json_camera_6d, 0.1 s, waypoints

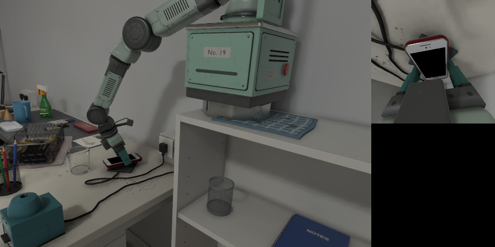R -257 143 990, 30 83 48, -57 -25 78, 72. Camera 462, 5 -96 -27
{"arm": {"position": [-0.257, 0.143, 0.990], "rotation": [-0.768, 0.503, -0.397, -0.569, -0.249, 0.784], "gripper": 0.072}}

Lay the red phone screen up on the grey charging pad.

{"arm": {"position": [-0.257, 0.156, 0.994], "rotation": [-0.768, 0.502, -0.398, -0.571, -0.253, 0.781], "gripper": 0.062}}
